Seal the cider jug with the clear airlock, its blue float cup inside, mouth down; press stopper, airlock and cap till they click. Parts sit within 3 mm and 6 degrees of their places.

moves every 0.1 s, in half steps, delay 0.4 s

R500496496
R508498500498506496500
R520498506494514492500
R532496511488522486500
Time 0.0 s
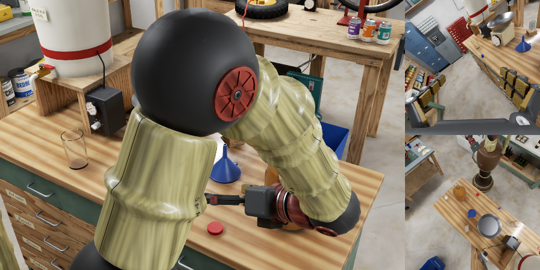C533 R503651422435544562576543549132e497541335

R540496515486528482500
R544496515484530480500
R546498515484532482500
R548498517484532480500
R546500517484532480500
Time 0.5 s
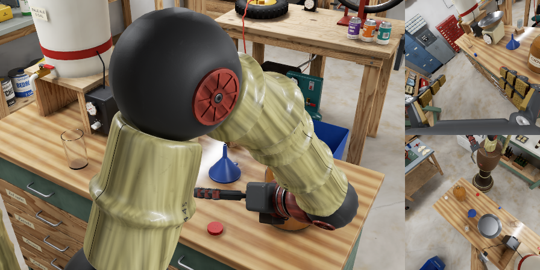C533 R511652425451555568587538532132e490539330

R546496515484532480500
R546496513484532480500
R546496513484530480500
R546498515484530480500
R546498515486530480500
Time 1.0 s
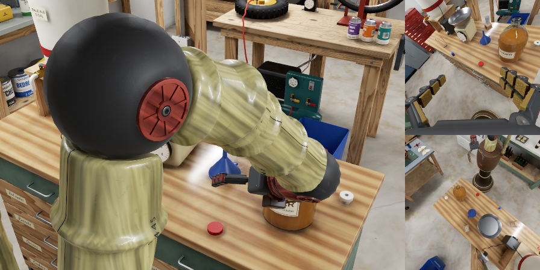C533 R523652430481571567597526501132e482538322

R542498513486530482500
R538498509486526484500
R534496509488524486500
R526496507492518488500
R514496502
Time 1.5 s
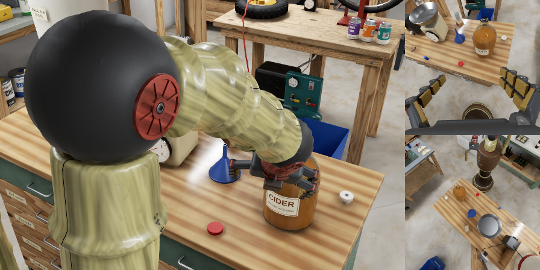C533 R533652434507581559596510475132e482536320

hold
hold
hold
hold
hold
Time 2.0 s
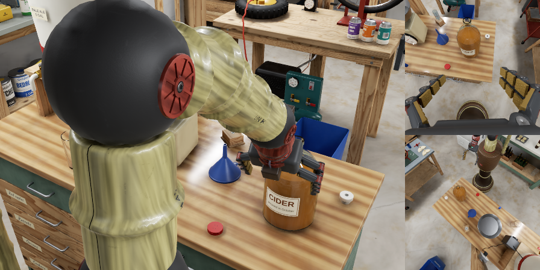C533 R538652436521583552593500463132e483535323

R502496496
hold
hold
hold
hold
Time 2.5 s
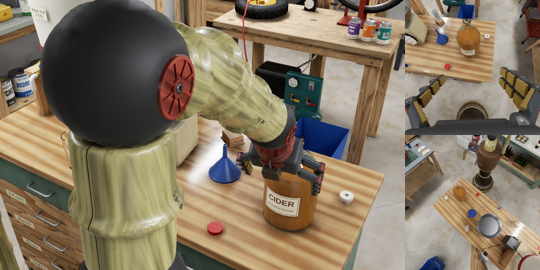C533 R539652436520583552593500463132e483535323

B501501500
B505507500
B511515500
R498498502 B517525500
B523534500
B529542500
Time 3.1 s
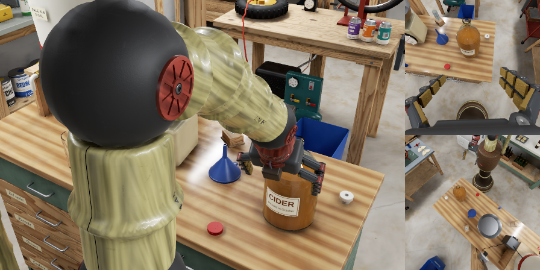C533 R539651436520583552593500463132e483535324

B533548500
B536552500
B538556500
B540558500
B540558500
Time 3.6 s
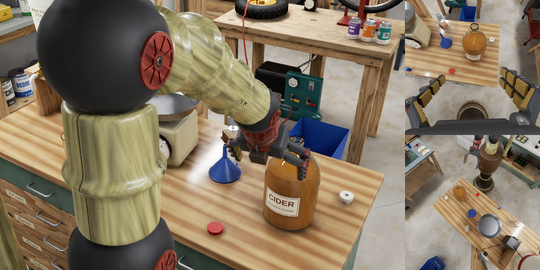C533 R531652454520583552593500463132e474535345

B539555500
B536552500
B533547500
B528541500
B523533500
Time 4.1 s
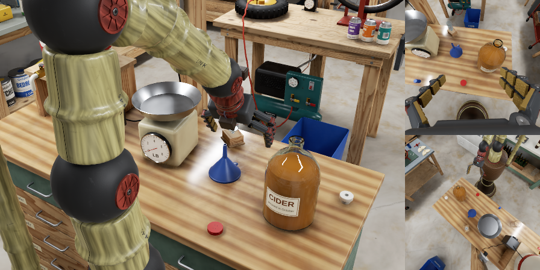C533 R517652486521583552593500463132e460535377

B517525500
B511515500
B504506500
hold
hold
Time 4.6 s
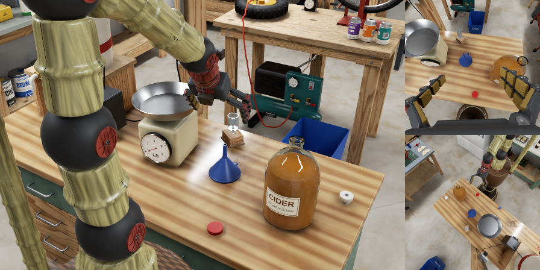C533 R506652510521583552593500463132e450535398

hold
hold
hold
hold
hold
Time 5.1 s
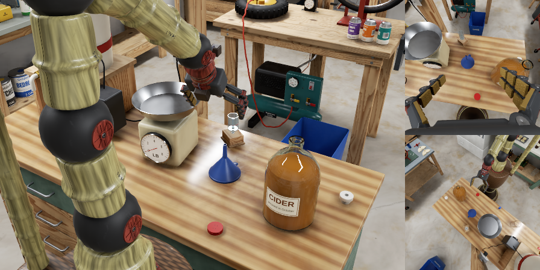C533 R506651512521583552593500463132e450535400

hold
hold
R504498498500500500460
R522498504500500500460
R544498509498500500460
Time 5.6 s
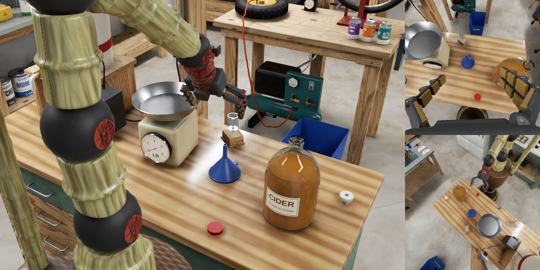C533 R505652513521583552593500463132e450535400

R574500515
R596504520498502500500
R610508522498502500460
R614510522496500500460
R614512520498498498460
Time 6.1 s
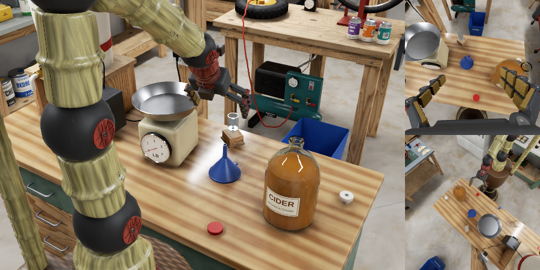C533 R511652515520584551593500463132e453535406

R614514518498496498462
R614520516498496498500
R614524516498496500500
R612530514498496500500
R610534512498496498500
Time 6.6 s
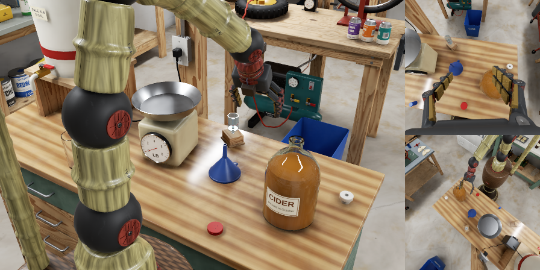C533 R540655521519585549593500464093e470539422

R606540508498496498500
R602546506498494498500
R598556502498494500500
R596564496498494500500
R588574490498496500500
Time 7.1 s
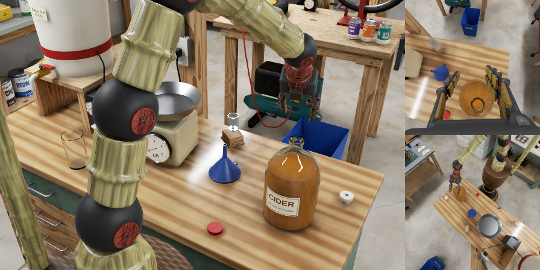C533 R569663525516587548595500469069e491549435

R578580486498496498500
R566588483498496498500
R556592477
R543594473
R531590471500500498500
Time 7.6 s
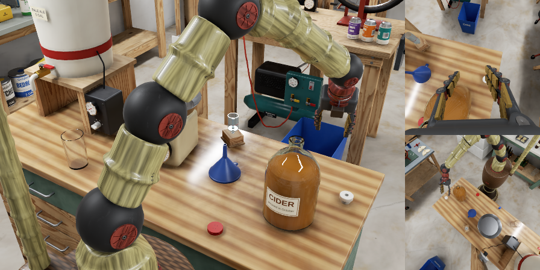C533 R595680524512588546597501474069e513565443

R518572476
R508550482498500500500
R502520490
hold
hold
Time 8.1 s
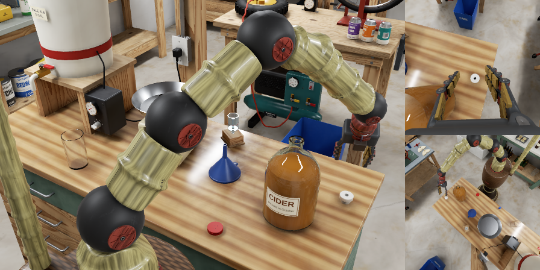C533 R608705518510588546597501477069e527580445

hold
hold
hold
R496496500
R494496500
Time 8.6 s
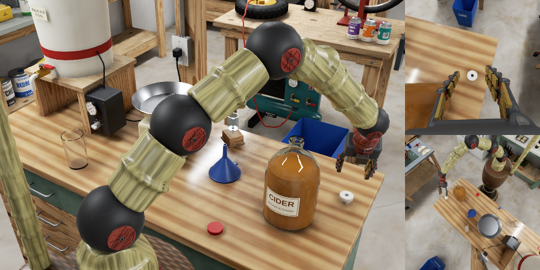C533 R608709517510589545597500477069e529581445

hold
R494496500
hold
hold
R498512500
R496532500500500498490
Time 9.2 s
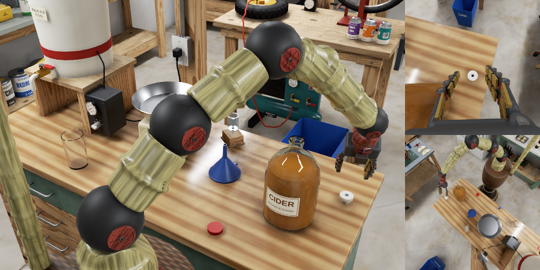C533 R608709517511589545597500477069e528581445

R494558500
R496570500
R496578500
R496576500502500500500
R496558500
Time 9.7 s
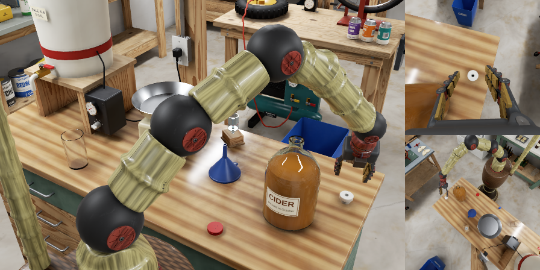C533 R608718517511589545597500477069e530585447

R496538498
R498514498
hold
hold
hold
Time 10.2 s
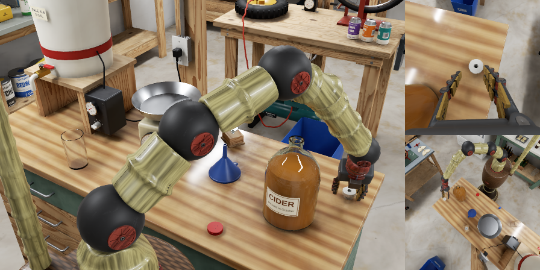C533 R608734517510589545597500477059e536596450

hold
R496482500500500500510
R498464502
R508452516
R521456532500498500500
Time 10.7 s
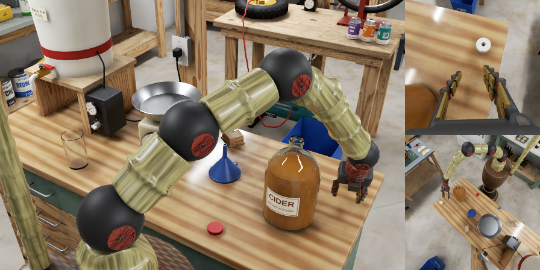C533 R608734517511589545597500477059e536597450

R533474549498496500500
R539496555498496500494
R529520545
R515534526
R502534508502500498500
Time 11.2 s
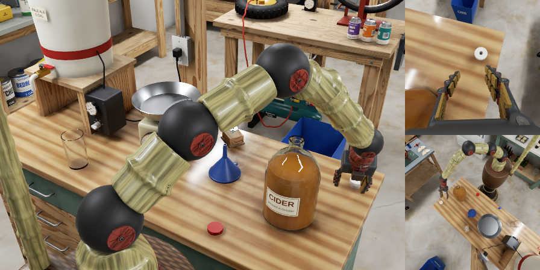C533 R613726525510589545598500478069e535596451

R498524498
R498510496
hold
R496498500
hold
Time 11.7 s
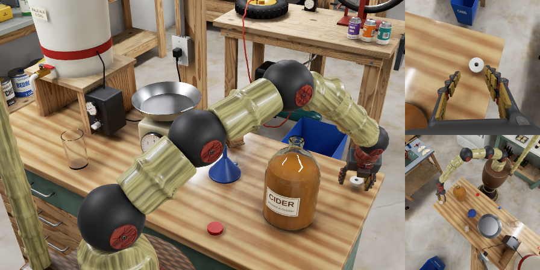C533 R617734530509589545598500479061e539606455

hold
hold
hold
hold
hold
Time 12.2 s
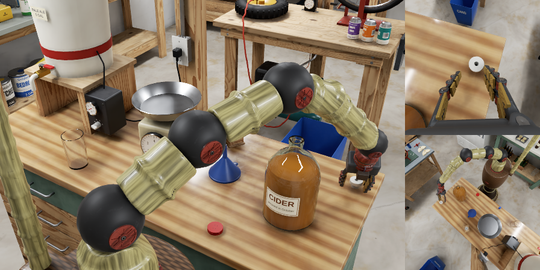C533 R617735530510589545598500479061e539607456

R498494498
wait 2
R496496498
hold
R500494500500500500505
R510492500
R514492508
R514496520
R509498528502502500500
R505500526
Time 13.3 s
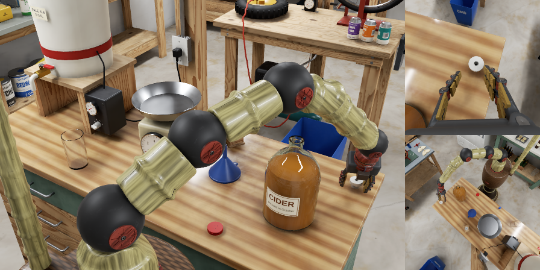C533 R617734530509589545598500479061e539607455

R500498518
R498494508500500498500
R496496500
hold
hold
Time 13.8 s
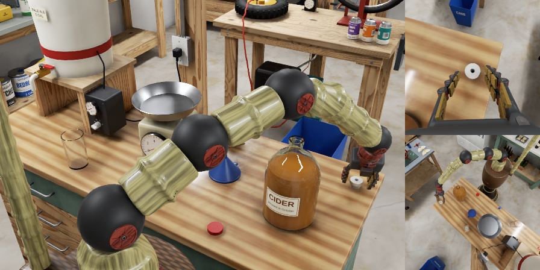C533 R621735535509589545598501478066e540612458

hold
R496496500500500500467
hold
hold
hold
hold
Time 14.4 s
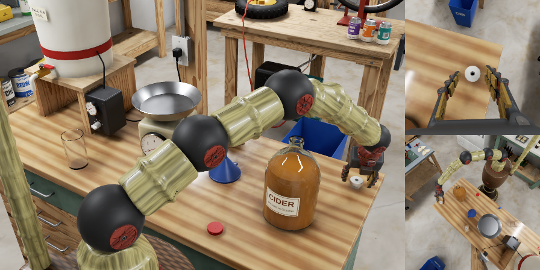C533 R621734536510589545598500478066e540612458

hold
hold
hold
hold
hold
